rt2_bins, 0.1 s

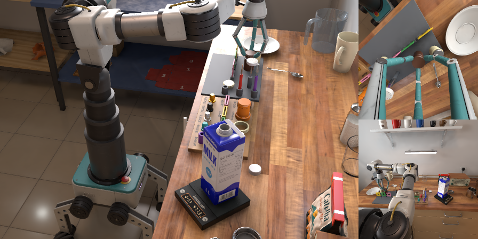R 557 135 988, 1 0 -100, 91 41 1, 33, tips 0 -22 198, 20 12 199, -21 12 199. Base. Camera 582 -1231 1770, -16 76 -63, 98 21 0

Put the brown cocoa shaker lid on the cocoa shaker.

0 128 128 127 128 128 128 228 128 128 128 128 128 128 128 128 128 128 128 128
